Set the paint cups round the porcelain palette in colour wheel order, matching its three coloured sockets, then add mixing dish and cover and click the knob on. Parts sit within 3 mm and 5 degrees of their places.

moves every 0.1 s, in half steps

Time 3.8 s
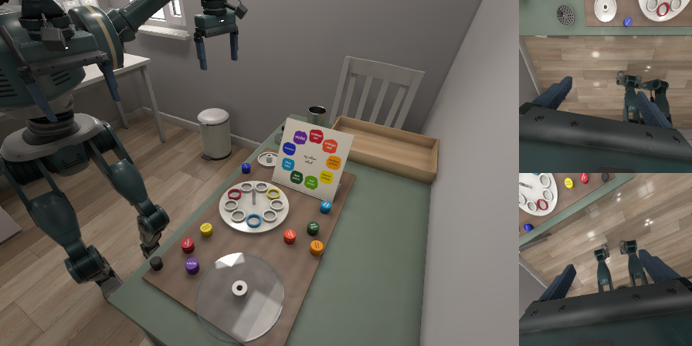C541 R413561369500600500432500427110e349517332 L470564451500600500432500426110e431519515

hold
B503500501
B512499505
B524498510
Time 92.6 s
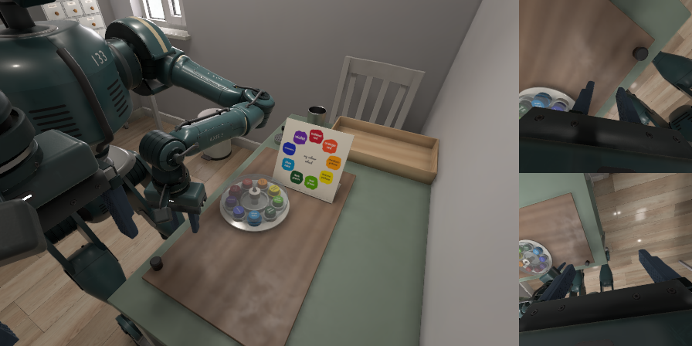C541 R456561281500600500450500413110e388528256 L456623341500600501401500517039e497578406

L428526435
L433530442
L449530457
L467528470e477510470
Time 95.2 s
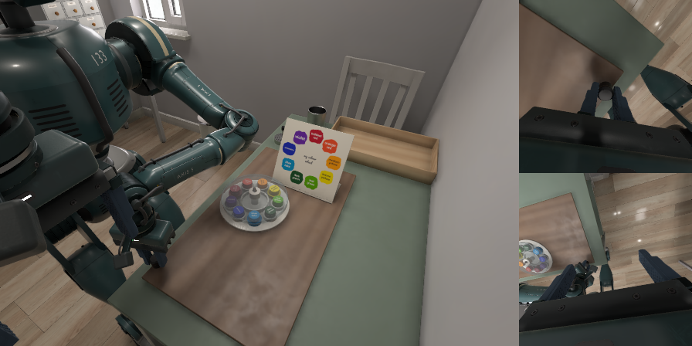C541 R456561281500600500450500413110e388527256 L443636330500600500401500517024e487585390

L535468530
L555468548
L569466558
L576468564
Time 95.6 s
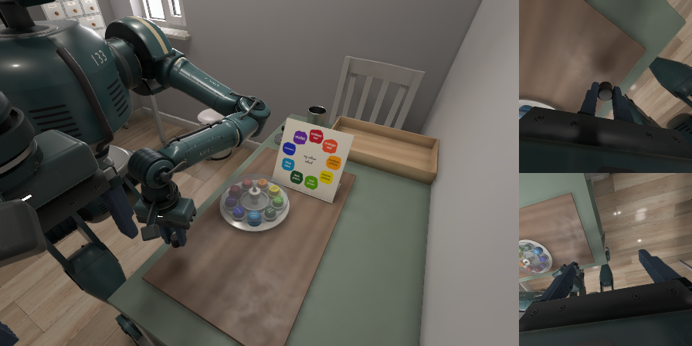C541 R456561281500600500450500413110e388527256 L455629341500600499401500517024e494582401

L576472564
L576474566
L578474566
L578476566
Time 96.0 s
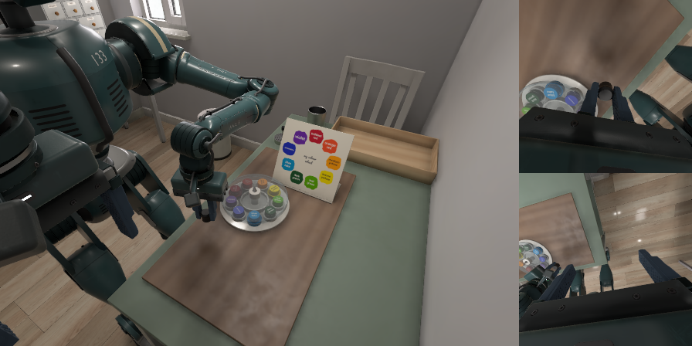C541 R456561281500600500450500413110e388527256 L471623355500600499401500517024e501577420

L578478566
L578480564e505466590
L578482564
L574484563
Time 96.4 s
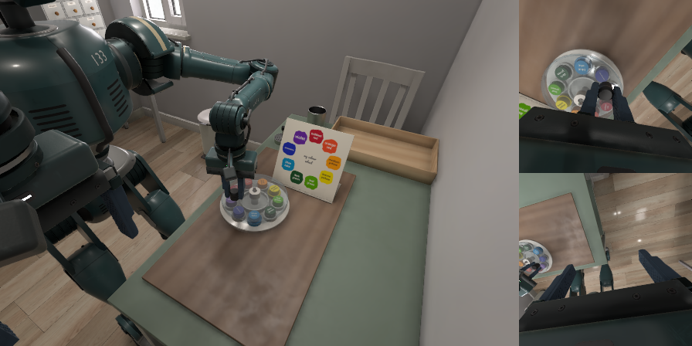C541 R456561281500600500450500413110e388528256 L487619368500600499401500517024e502570440

L571488561
L557496548
L541504533
L521504518
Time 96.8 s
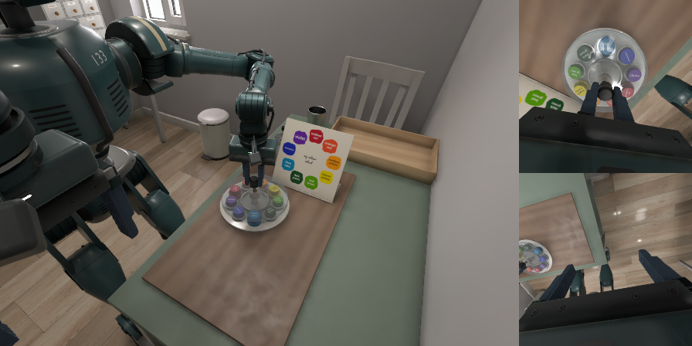C541 R456561281500600500450500413110e388528256 L498618378500600500401500517024e499567452

hold
hold
hold
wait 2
L498502498
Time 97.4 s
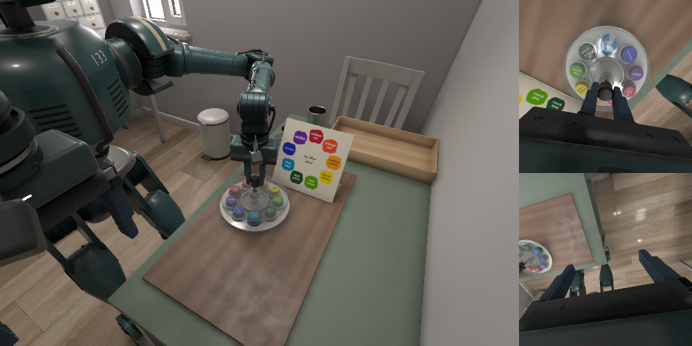C541 R456561281500600500450500413110e388527256 L498618378500600500401500517024e499567453

hold
hold
hold
L498502502
L498506502
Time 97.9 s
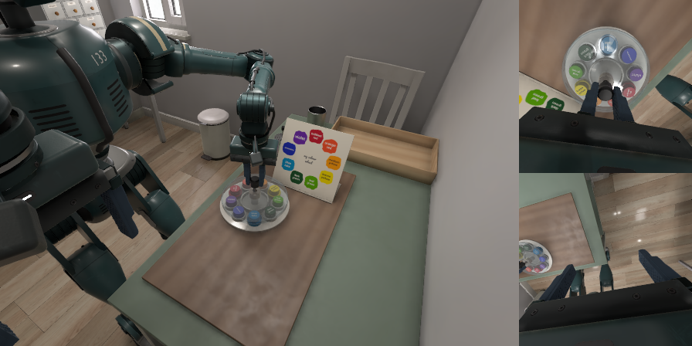C541 R456561281500600500450500413110e388527256 L498618378500600500401500517024e499567453

L498510502
L500510500
L500512500
L500512500
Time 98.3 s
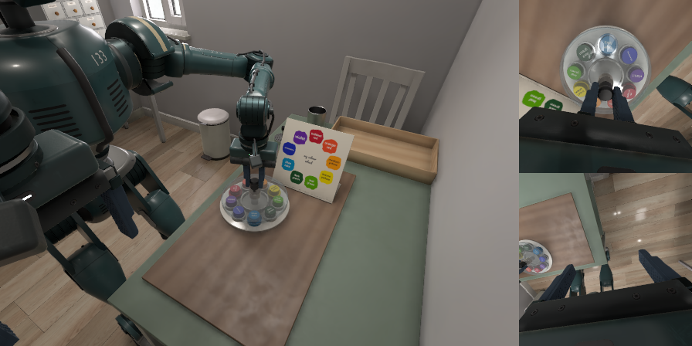C541 R456561281500600500450500413110e388527256 L498621378500600500401500517024e499568453

L500510500
L500506500
hold
hold
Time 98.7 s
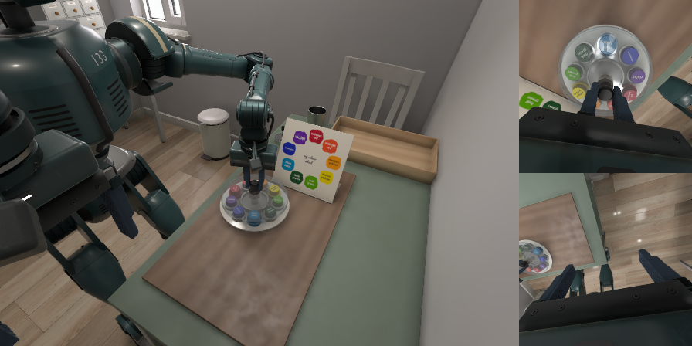C541 R456561281500600500450500413110e388527256 L498622378500600500401500517024e498569453

hold
L500502500
L500508500
L500512500
L500512500
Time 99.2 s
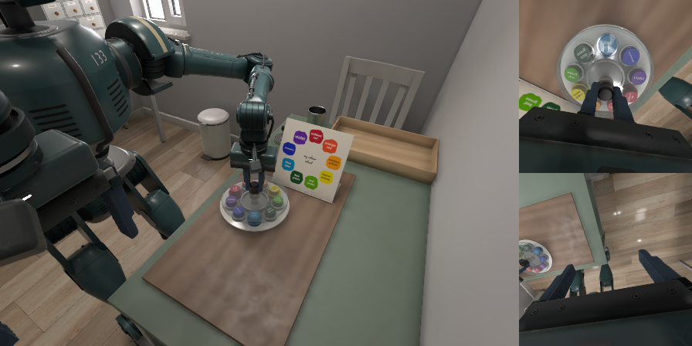C541 R456561281500600500450500413110e388527256 L498623378500600500401500517024e498569453

L500512500
L500516500
L500522500
L500526502
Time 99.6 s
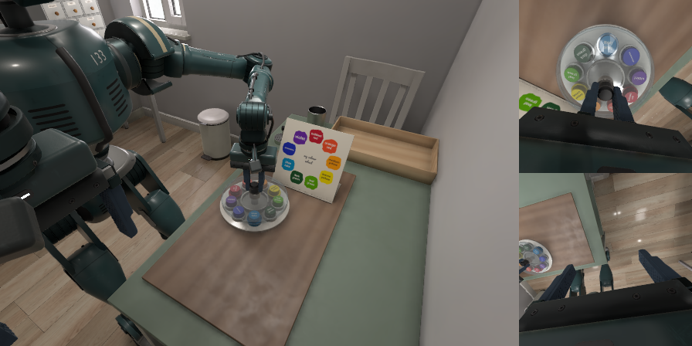C541 R455561281500600500450500413110e388527256 L498624378501600499401501517024e498570453

L500530500
L500534500
L502502500
hold
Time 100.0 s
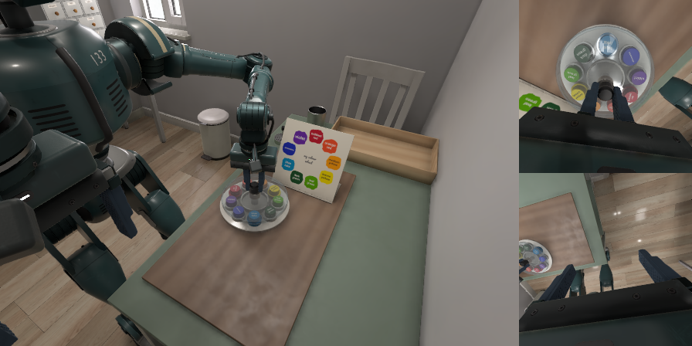C541 R456561281500600500450500413110e388528256 L498624378500600499401500517024e498570453

hold
hold
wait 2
L498500502
L498498502
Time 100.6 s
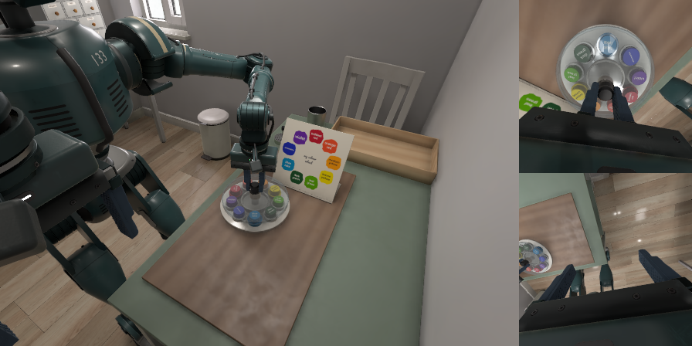C541 R456561281500600500450500413110e388527256 L498624378501600499401501517024e498570453

L498496502
hold
hold
hold
L500500500
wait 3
L498500500500500500526
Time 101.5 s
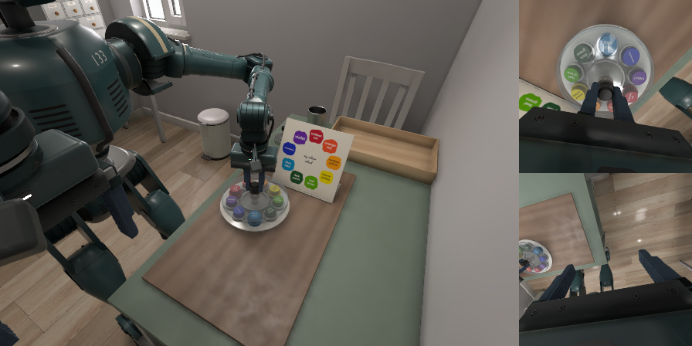C541 R456561281500600500450500413110e388527256 L498624378500600500401500517024e498570453

L498498500502500502500
hold
L502494500
L502484500
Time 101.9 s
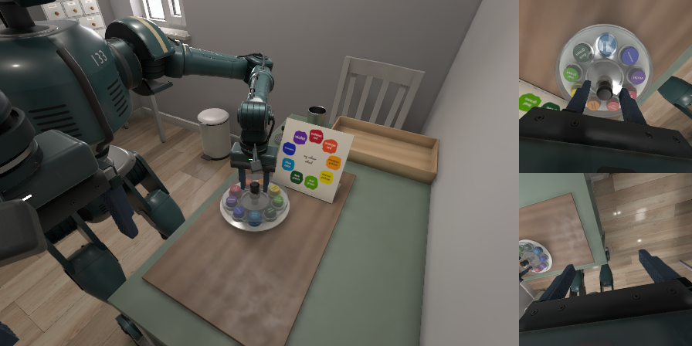C541 R456561281500600500450500413110e388527256 L498623378499600500401499517050e498570453

L500472500
L498456502
L495442503
L491430507
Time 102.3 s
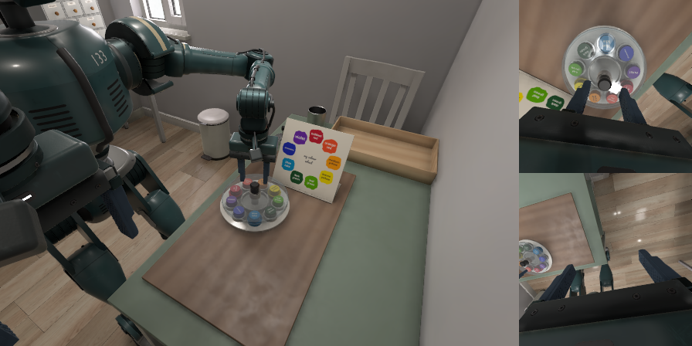C541 R456561281500600500450500413110e388527256 L497614378499600500401499517050e499566453

L482426509
L475430514
L471440515
L473456516
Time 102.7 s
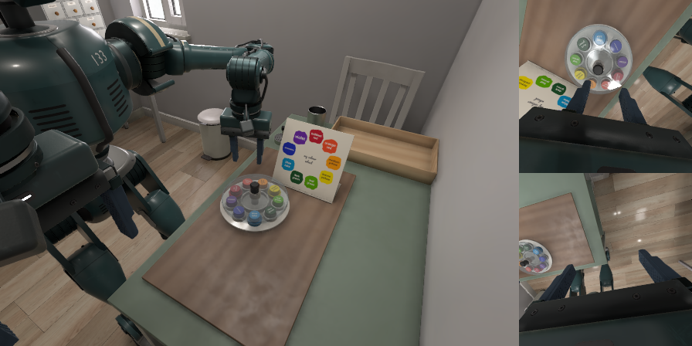C541 R456561281500600500450500413110e388527256 L492600381499600500401499517050e500561454

L480470513
L488486508
hold
L500500500
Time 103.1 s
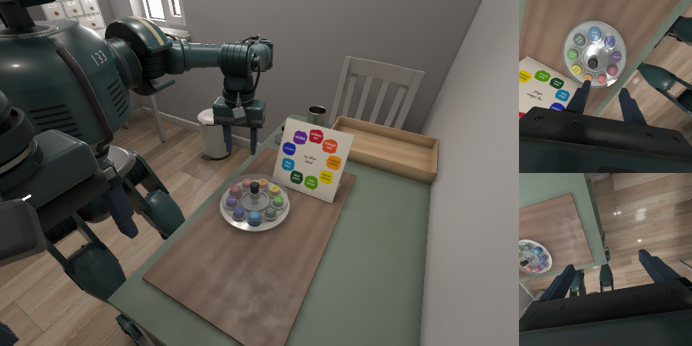C541 R456561281500600500450500413110e388527256 L489596383499600500401499517050e499559455

hold
hold
hold
hold
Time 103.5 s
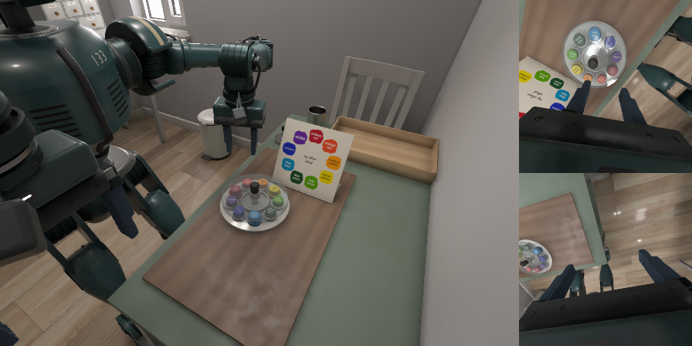C541 R456561281500600500450500413110e388527256 L489596383499600500401499517050e500559454

hold
hold
hold
hold
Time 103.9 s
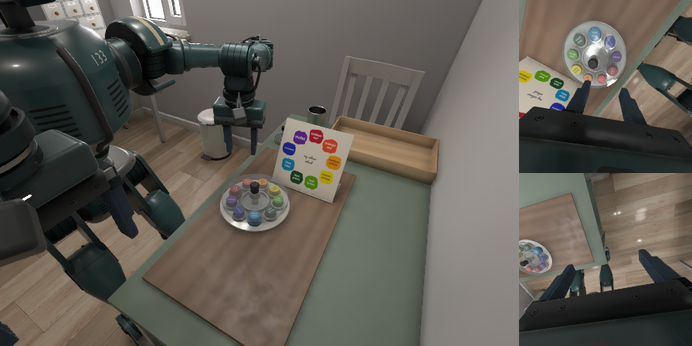C541 R456561281500600500450500413110e388527256 L489596383499600500401499517050e500559454

done
